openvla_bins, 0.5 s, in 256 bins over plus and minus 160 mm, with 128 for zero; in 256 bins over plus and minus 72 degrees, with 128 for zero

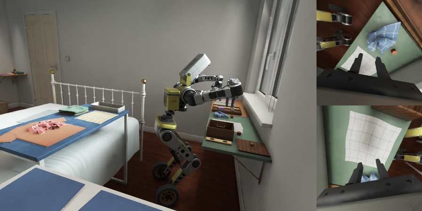R 611 2 1508, -6 96 26, -99 -2 -15, 38. L 582 -54 1713, -3 100 6, 99 2 14, 38. Base. Camera 1287, 6 -96 -26

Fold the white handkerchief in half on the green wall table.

128 128 128 128 128 128 88 128 128 128 128 128 128 88 128 128 114
